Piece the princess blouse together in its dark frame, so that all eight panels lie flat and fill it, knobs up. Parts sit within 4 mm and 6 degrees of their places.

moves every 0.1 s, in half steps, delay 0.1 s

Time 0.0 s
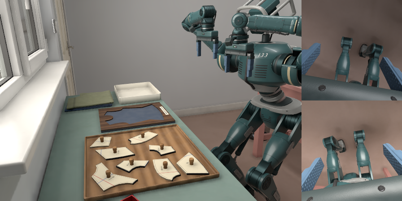C517 R567550584500600500449500586110e556508658 L589559522501600499449501586110e654516488

hold
B501500497
B505501489
B510502478
B515502466
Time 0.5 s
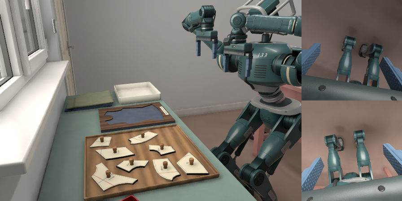C517 R566550586500600500450500587110e556508658 L587559523500600499451501587110e652516487

B519502455
B523503446
B528503438
B531503432
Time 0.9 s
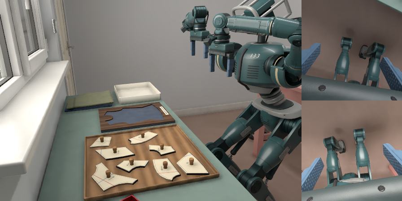C517 R555550594500600500465500594110e558508668 L566559529500600499466501594110e623516483

B532503427
B534504422
B535504420
B535503419
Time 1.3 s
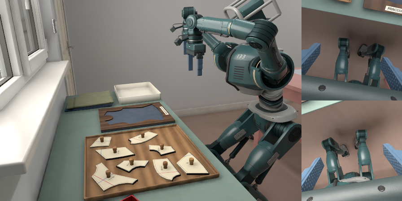C517 R544550608500600500488500599110e563508680 L539559542500600499488501599110e584516485

B534503422
B533503425
B531503429
B528503435
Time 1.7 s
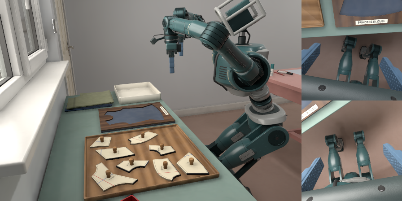C517 R535550625500600500510500599110e570508690 L516559561500600499510501599110e547516495

B525503443
B521503452
B517502462
B512502472
